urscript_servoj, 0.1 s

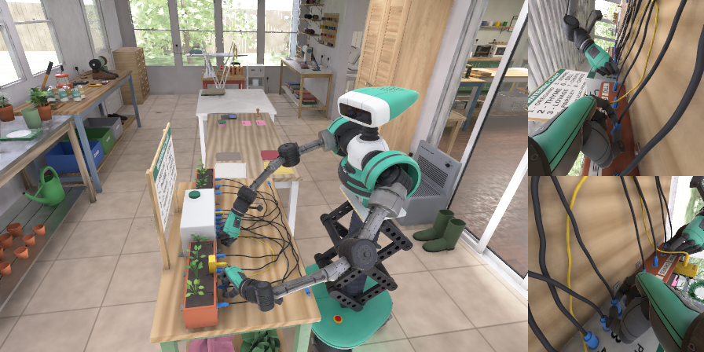R joints 81 -1 -88 51 59 -46 -55, 666 87 34, 68 -27 -68, -5 91 -41, 3, tips 20 33 107, 19 57 108, 7 45 63, -10 43 56, -22 42 51. L joints 49 37 -18 47 106 -66 -129, 666 340 38, 70 -20 -69, -1 96 -29, 2, tips 18 -35 106, 21 -58 109, 6 -45 63, -10 -43 55, -22 -41 51. Torso joints 237. Base. Camera 640 1030 864, -14 -86 -49, -99 14 3
servoj([1.4181, -0.0088, -1.5314, 0.8891, 1.0368, -0.8100, -0.9637]) # right
rq_move(248) # right
set_thumb([0.020, 0.033, 0.107]) # right
set_index([0.019, 0.057, 0.108]) # right
set_middle([0.007, 0.045, 0.063]) # right
set_ring([-0.010, 0.043, 0.056]) # right
set_little([-0.022, 0.042, 0.051]) # right
servoj([0.8507, 0.6427, -0.3129, 0.8219, 1.8554, -1.1575, -2.2566]) # left
rq_move(250) # left
set_thumb([0.018, -0.035, 0.106]) # left
set_index([0.021, -0.058, 0.109]) # left
set_middle([0.006, -0.045, 0.063]) # left
set_ring([-0.010, -0.043, 0.055]) # left
set_little([-0.022, -0.041, 0.051]) # left
set_torso([0.237])
set_base([0.000, 0.000, 0.0000])

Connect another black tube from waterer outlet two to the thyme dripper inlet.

servoj([1.4188, -0.0115, -1.5272, 0.8760, 1.0436, -0.8063, -0.9771]) # right
rq_move(253) # right
set_thumb([0.019, 0.051, 0.097]) # right
set_index([0.022, 0.041, 0.098]) # right
set_middle([0.007, 0.044, 0.063]) # right
set_little([-0.021, 0.041, 0.052]) # right
servoj([0.8637, 0.6355, -0.3161, 0.8011, 1.8531, -1.1603, -2.2649]) # left
rq_move(253) # left
set_thumb([0.020, -0.051, 0.096]) # left
set_index([0.022, -0.041, 0.098]) # left
set_middle([0.007, -0.044, 0.063]) # left
set_ring([-0.010, -0.043, 0.056]) # left
set_little([-0.021, -0.041, 0.051]) # left
set_base([0.000, 0.000, -0.0002])
